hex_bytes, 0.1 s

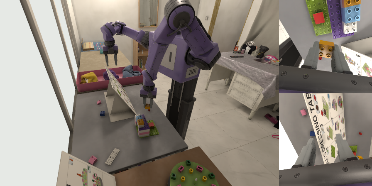R -192 324 909, 0 100 0, 95 0 30, 47. L 55 520 692, 0 100 0, -99 0 15, 30. Base. Camera 667, 0 53 85, 100 0 0

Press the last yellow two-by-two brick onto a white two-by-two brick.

8008008008008008007EE8578B67F98017FB714C7D800800800
